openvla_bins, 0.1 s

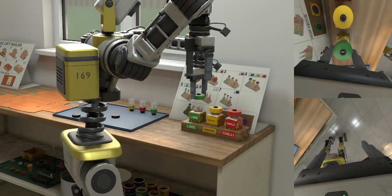R 164 -79 1441, -1 97 23, 37 21 -90, 110. L 219 -13 1921, -1 97 22, -75 14 -64, 55. Base. Camera 1427, 1 -97 -23

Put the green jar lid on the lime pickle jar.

128 128 128 128 128 128 255 128 132 129 128 128 128 114 128 128 128
